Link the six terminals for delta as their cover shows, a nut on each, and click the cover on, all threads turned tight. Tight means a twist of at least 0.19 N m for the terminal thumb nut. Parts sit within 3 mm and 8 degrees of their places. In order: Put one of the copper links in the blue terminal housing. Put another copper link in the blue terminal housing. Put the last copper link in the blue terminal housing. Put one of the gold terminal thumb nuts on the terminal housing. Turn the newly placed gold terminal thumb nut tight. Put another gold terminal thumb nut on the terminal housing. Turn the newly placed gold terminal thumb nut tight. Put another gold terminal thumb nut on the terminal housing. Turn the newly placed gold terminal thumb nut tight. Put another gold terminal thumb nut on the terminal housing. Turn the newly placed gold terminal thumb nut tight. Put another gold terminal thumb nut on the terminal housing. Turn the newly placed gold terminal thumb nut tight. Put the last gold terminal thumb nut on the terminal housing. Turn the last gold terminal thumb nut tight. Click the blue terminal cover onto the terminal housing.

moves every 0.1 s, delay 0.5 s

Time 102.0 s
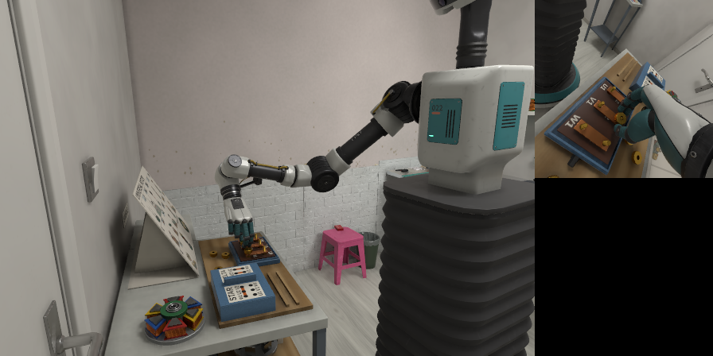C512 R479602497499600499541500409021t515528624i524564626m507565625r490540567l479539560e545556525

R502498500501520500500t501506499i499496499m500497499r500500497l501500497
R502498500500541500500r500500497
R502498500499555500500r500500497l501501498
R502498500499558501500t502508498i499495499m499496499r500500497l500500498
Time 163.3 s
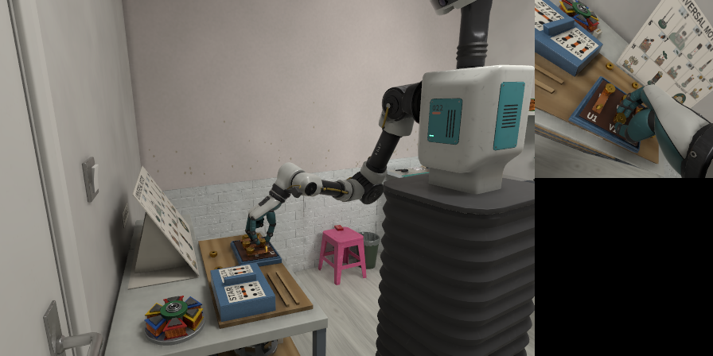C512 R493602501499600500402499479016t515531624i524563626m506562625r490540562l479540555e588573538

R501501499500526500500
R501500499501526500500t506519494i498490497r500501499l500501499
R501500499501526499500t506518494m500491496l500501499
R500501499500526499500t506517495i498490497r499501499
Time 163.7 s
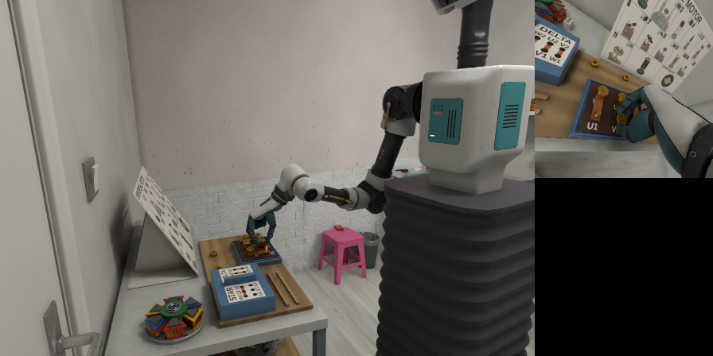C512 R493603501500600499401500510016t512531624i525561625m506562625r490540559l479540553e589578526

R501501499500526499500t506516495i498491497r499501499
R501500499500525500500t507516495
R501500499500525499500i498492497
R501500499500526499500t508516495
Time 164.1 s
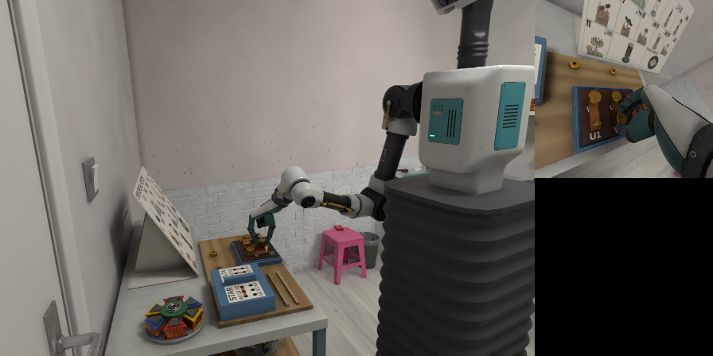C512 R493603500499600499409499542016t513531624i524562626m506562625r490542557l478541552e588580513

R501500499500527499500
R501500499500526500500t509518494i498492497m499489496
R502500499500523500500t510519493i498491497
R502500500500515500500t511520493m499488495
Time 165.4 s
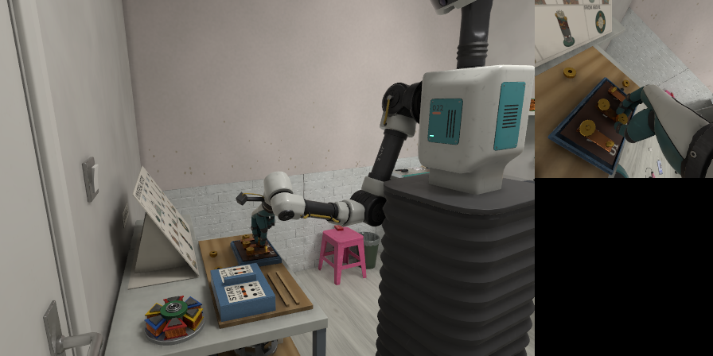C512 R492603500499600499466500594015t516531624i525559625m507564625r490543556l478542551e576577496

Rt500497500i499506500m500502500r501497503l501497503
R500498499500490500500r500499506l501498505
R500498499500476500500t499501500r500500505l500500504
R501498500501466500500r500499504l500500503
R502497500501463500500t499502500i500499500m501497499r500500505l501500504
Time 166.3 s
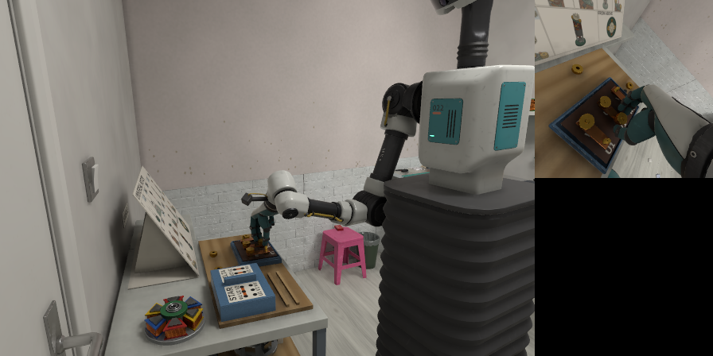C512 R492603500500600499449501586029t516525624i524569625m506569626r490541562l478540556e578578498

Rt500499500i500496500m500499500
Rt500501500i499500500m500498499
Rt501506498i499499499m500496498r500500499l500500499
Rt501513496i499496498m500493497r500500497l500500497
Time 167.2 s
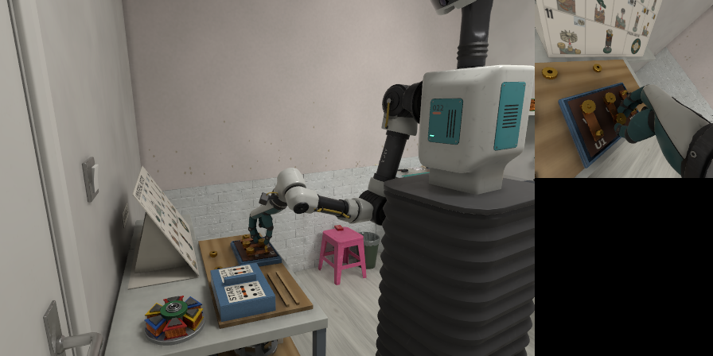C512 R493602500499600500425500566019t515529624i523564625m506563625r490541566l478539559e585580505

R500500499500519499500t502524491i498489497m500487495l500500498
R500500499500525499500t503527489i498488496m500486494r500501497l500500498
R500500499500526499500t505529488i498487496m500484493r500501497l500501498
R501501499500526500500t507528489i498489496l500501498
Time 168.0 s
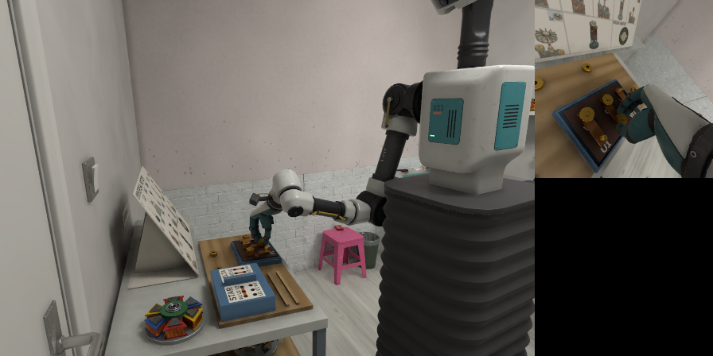C512 R492603500500600500443500582015t511531623i524561624m506563625r490541559l479540553e581579500

Rt513520494
Rt512518495i498494498m500488495
Rt506508498i499497499m500494498
R501499499t499500500i500501500m500501500r501500500
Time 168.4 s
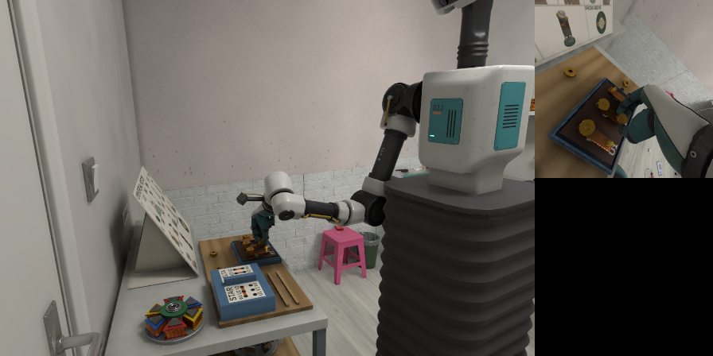C512 R492603500499600500465500594015t508532623i524560624m506563625r490542556l478542551e576577496

R501498499t500498500i500502500m500503500
Rt500496500i500504500m500504500
R501495500t503491500i500509500m500507499r500499502l500499501
R501490500500500500500t505492501i499510501m500506500r500498506l501498505
R499483503500496500500t505495501i499505501r499500505l500499503
R497478508500489500500m500501500r500499503l501498505
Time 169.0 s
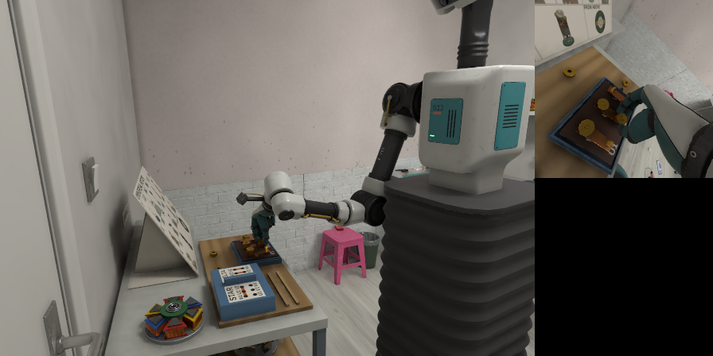C512 R492603500499600500466500594018t508530623i525562625m506565626r490543556l478542551e576577496

R492481520500476500500t502500500r500500502l500499504
R486489533500462500500t502501500r500500502
R483495541501454500500r500500503l500500502
R483497540501454501500
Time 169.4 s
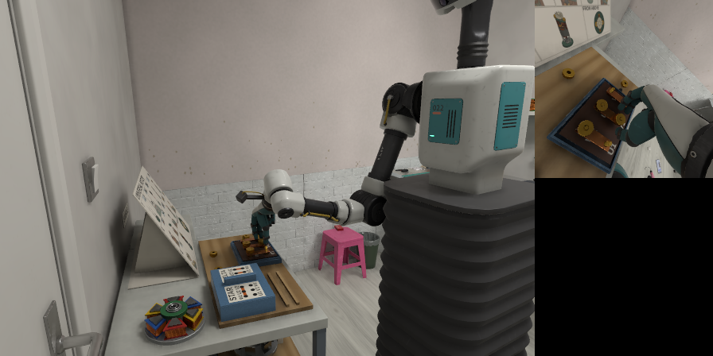C512 R492601500500600500466500594034t511522624i524572625m506572625r491541560l478540554e575577496

R485498536500456501500r500500502l501500501
R485501532500458501500r500500502
R485505532500458500500r500499501
R488511526499466500500r500499501
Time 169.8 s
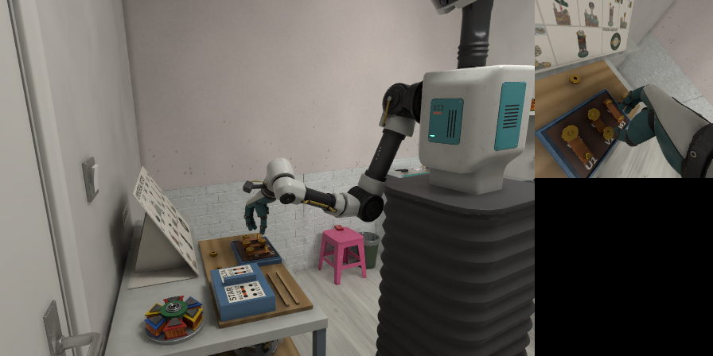C512 R488595509500600499435501576034t514522624i524571626m506572625r490541563l478539558e575577507

R492518518499478500500
R496519508499489501500
R499512502
hold
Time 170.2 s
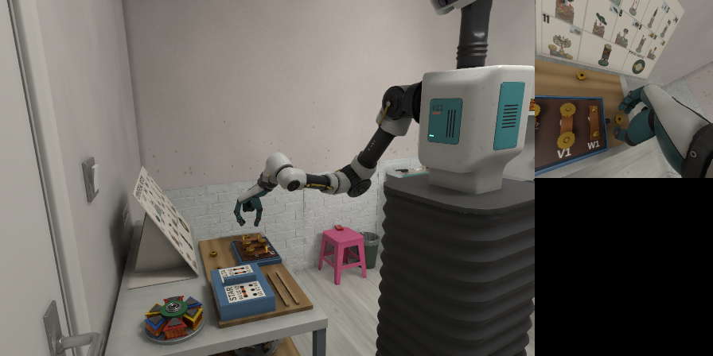C512 R482596524500600501404500528034t515522624i524571626m506572625r490541566l479539559e578567545

hold
hold
R500499500
hold
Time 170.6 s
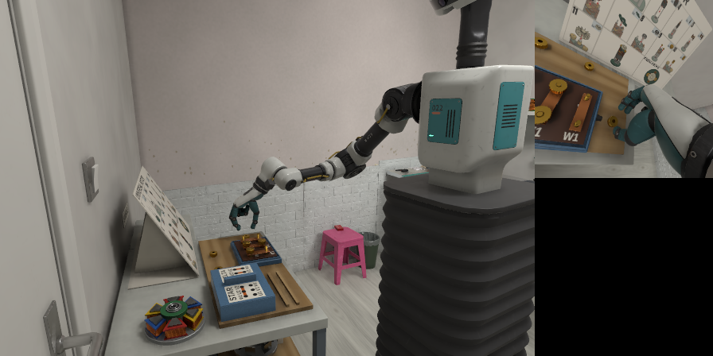C512 R479602530500600500400500500034t515522624i524571626m506572625r490540566l479539559e578554561

R499499499
hold
hold
R500499499
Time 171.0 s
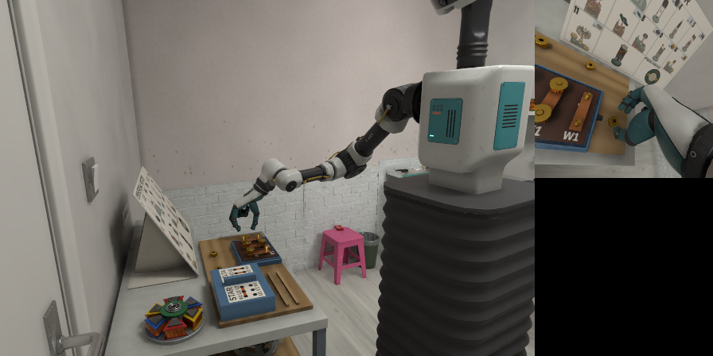C512 R479603530499600500400499500034t515522624i524571626m506572625r490540566l479539559e578554561

hold
hold
R500509498
R500518497
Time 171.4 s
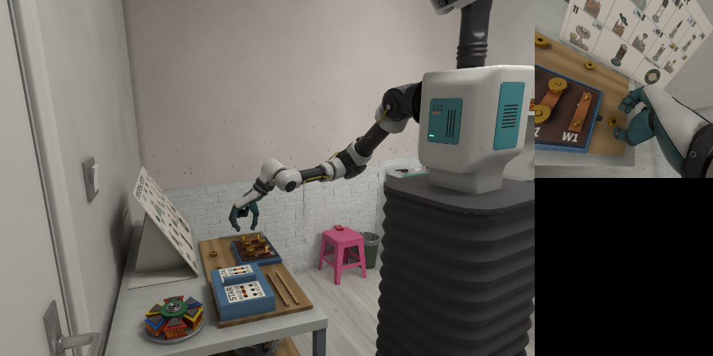C512 R478603530499600500400499500034t515522624i524571626m506572625r490540566l479539559e578555561

R500521497
R500515498t500505500i500494500m500494500
R500508499t500511500m500489500
Ri500494500
R500499500500500500500t500499500i500494500m500495500
Rt500502499i500498499m500499499
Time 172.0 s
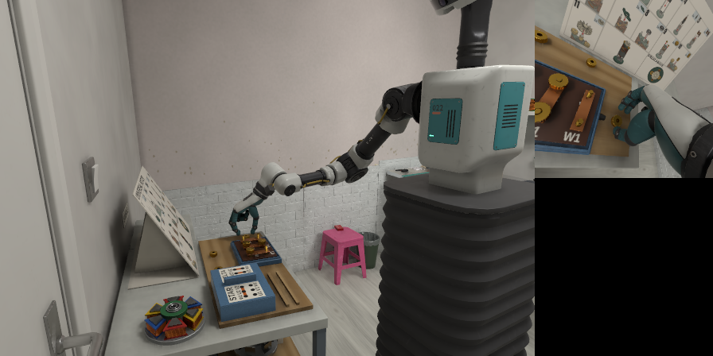C512 R478608530499600500400499500034t515522624i524571626m506572625r490540566l479539559e579558558

Rt500506498i499498499m500497498r500500498l500500499
Rt500512497i499497499m500496498r500500497l500500497
hold
R501498499i500495498m500495498r500500497l501500497
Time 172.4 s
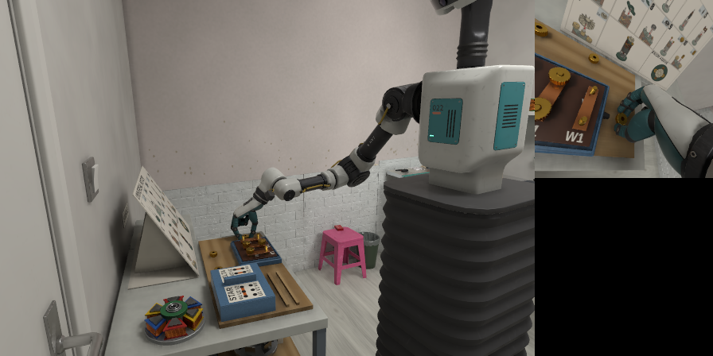C512 R478611530499600500400499500020t515529625i524565626m506564626r490540566l479539559e580561555

R501494499m500494498r500500497l501501498
R500489499r500500497l501501498
R500480498500499500500i499496499r500500497l500500498
R500473497500496500500
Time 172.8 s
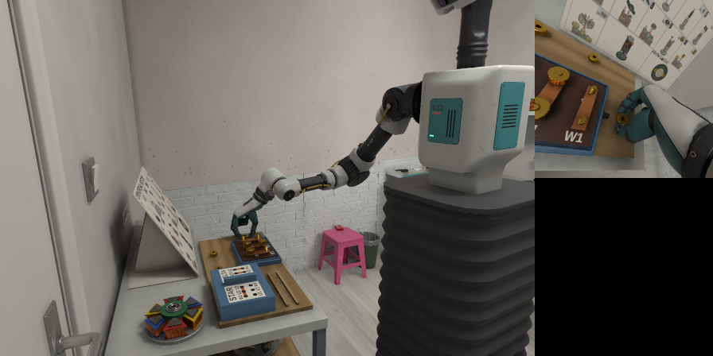C512 R478611530500600500400500500018t515530624i523563625m506563625r490540564l479539557e580560555

R500468493500483500500t501510497r500501497l500500498
R500467488500470500500
R500474484500460500500
R500483482500457500500i499495499r499501499l500501499
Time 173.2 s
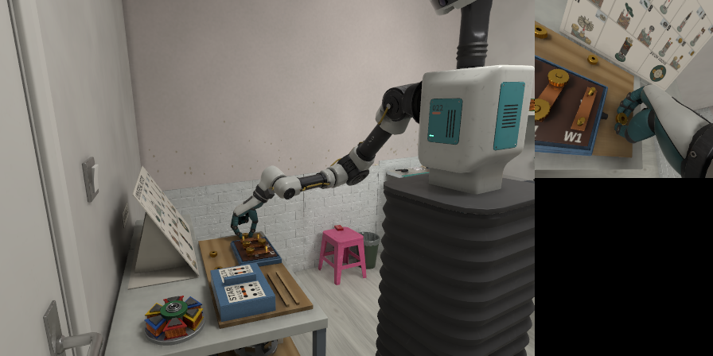C512 R478609530500600500400500500017t515530624i524562624m506563625r490540561l479540555e579560556

R499491482500457500500
R498494483500458500500
R498496483500458500500r500501499l500501499
R498497482500455500500
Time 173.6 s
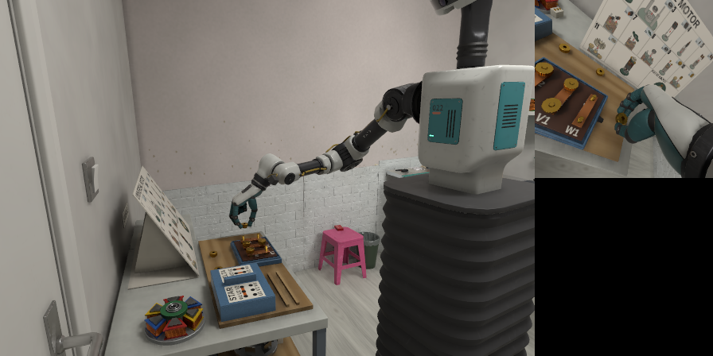C512 R478598527500600500403500474017t515530624i524562625m506563625r491541558l479540552e576548566

R499498480500452500500
R499498479500450500500
R499498480500451500500
R500501483500458500500
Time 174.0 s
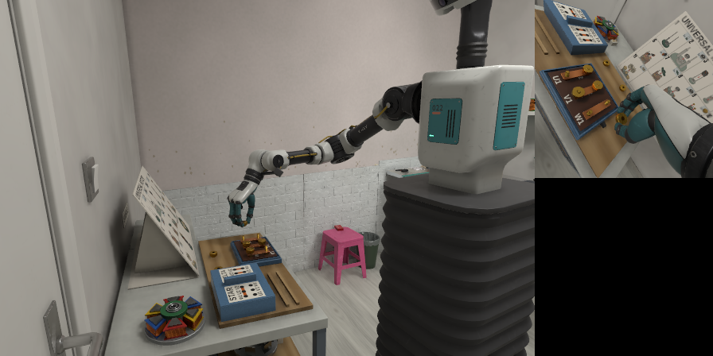C512 R478595521500600500432500427017t515530624i524562625m506563625r490541557l478541552e569542568

R501506487500468500500
R502507493500481500500
Rt500507498i500497499m500495498r500501499
Rt500506499m500496499r500501500
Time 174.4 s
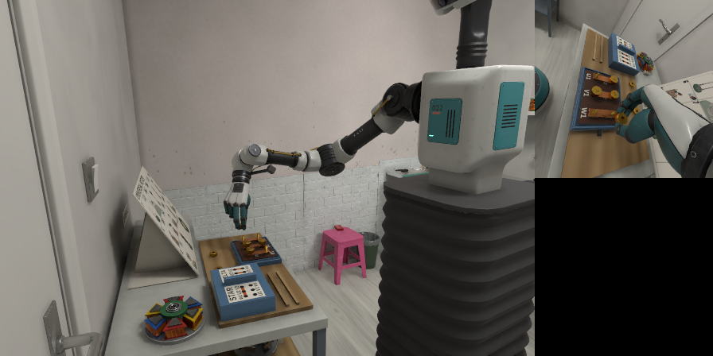C512 R477595514500600500487500401017t515530624i524562625m506563625r490542556l478542551e557549553

hold
hold
Rt501507498
hold
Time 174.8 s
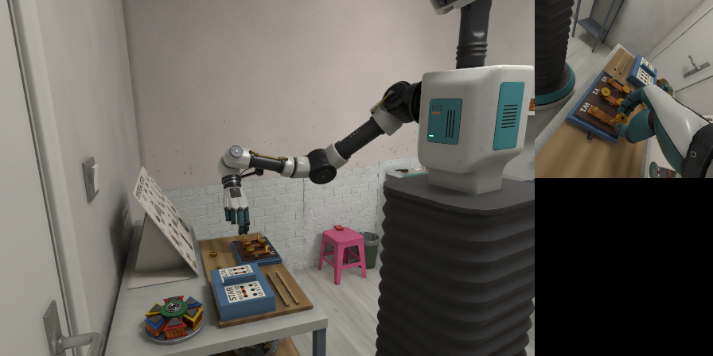C512 R477597509500600499525499403017t515530624i524562625m506563625r490542556l478542551e546552536

R502498499
hold
hold
R502497499
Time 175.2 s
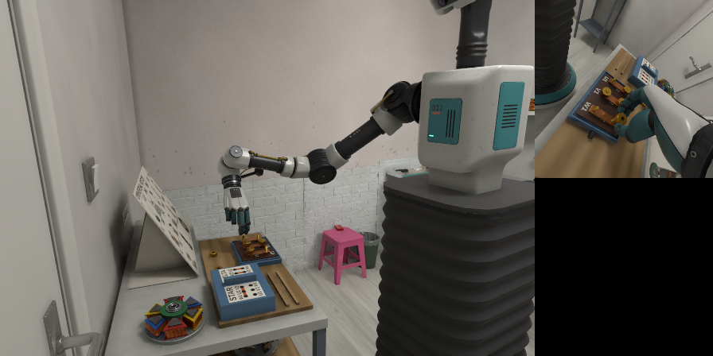C512 R477597510500600499526499403018t515529624i524562625m506563625r490543556l478542551e546552535

hold
hold
R503501500
R504503500
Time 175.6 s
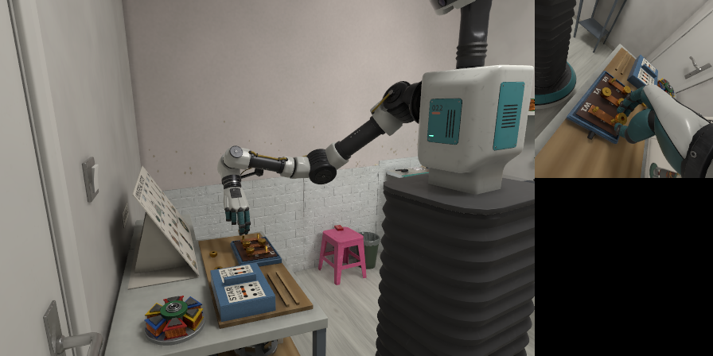C512 R477597510500600499525499403018t515529624i524562625m506563625r490543556l478542551e546552536

R504504500
R502503499
R502503499
R501502499
hold
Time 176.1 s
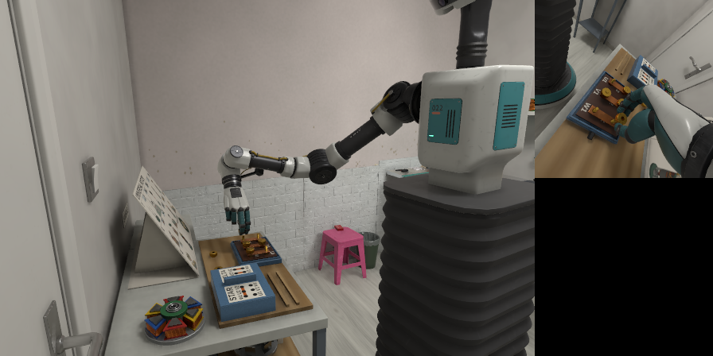C512 R477597509500600499525499403018t515529624i524562625m506563625r490543556l478542551e546552536

hold
hold
R502501499
R502503499
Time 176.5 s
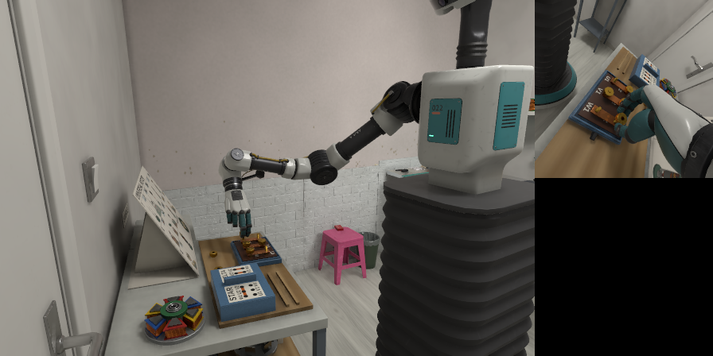C512 R478599510500600499525499403018t515529624i524562625m506563625r490543556l478542551e547553536

R502505499
R501504499501503500500
R501503500501521500500
R502500499500541500500
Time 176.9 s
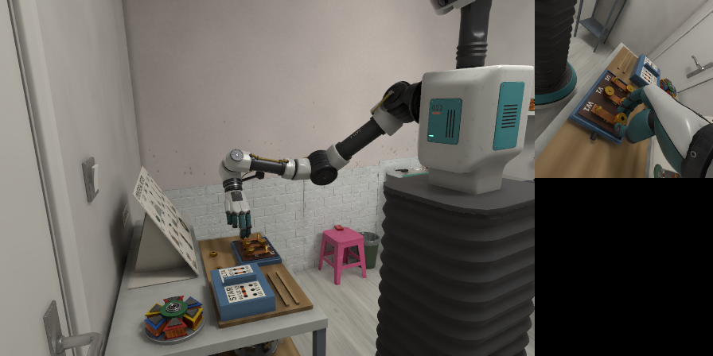C512 R478600510500600499525499403018t515529624i524562625m506563625r490543556l478542551e547553535

R503499499500552501500
R503499499499553501500t500509498i499497499m500495498
R502499498499551500500t502510498i499496499
R501499497499550500500m499494497
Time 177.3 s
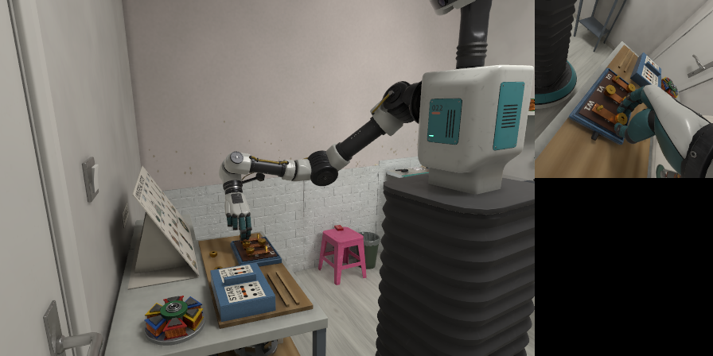C512 R478602510500600500524500403018t515529624i524562625m506563625r490543556l478542551e547553535

R501499497500550500500m499493497
R501499497500550501500t503510498
R501499497500552501500
R501499498500555500500
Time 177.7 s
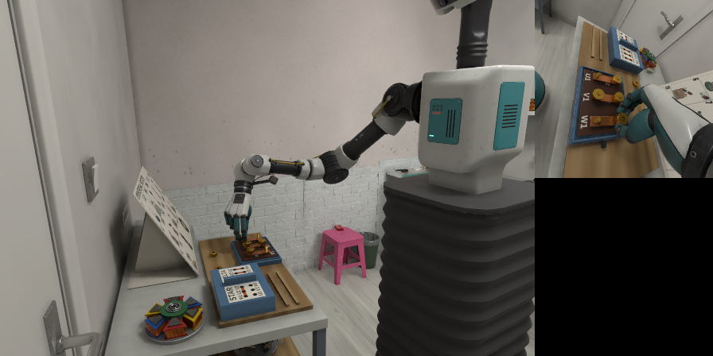C512 R478602509500600501467500406018t514529624i524561625m506563625r490543556l478542551e561555549

R500499498500560500500
R500499498500562500500
R500499498500562500500
R500499498501562500500
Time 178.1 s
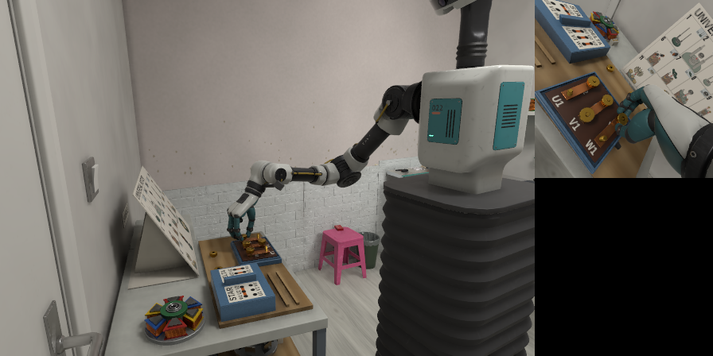C512 R478602509500600500416500446017t514530624i524561625m506563625r490543556l478542551e572561550

R499499498501562499500
R500499498501562499500
R500499499500563499500
R500499499500563500500
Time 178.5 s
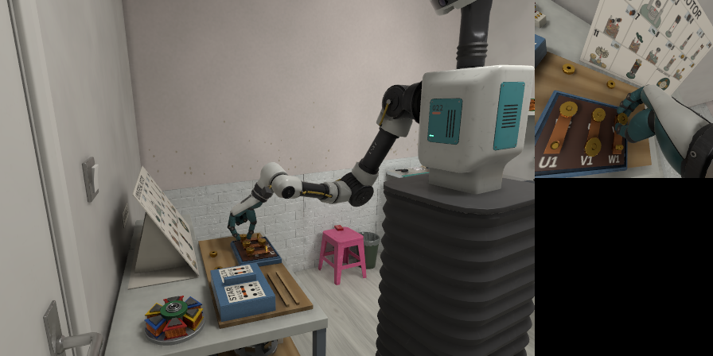C512 R477602509500600499402500518017t514530624i524561625m506563625r490543556l478542551e576574530

R500499499500561499500t503508498m500494498
R500499499501544499500t501503499i500498499m500498499
Rt500499500i500501500m500501500
R501499499500506500500t500497500i500503500m500502500
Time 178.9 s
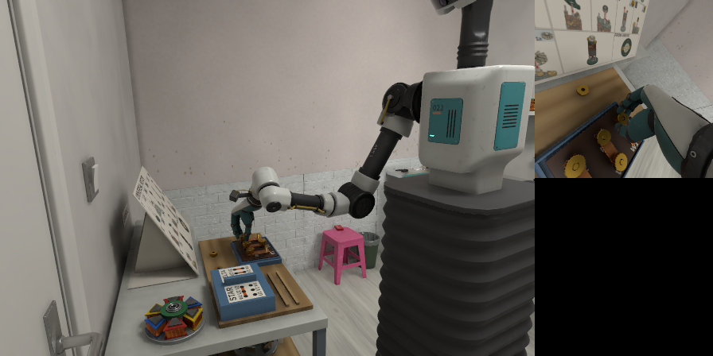C512 R477602509500600499445501583017t514530624i524562625m506563625r490543556l478542551e567574507

R501498499500500500500t501495500i500505500m500504500
R502497499500483500500t501493500i500508500m500507500r500499502l500499503
R502496499500460500500m500507499r500498506
R503497499500444500500m501503500r500499505l501498506
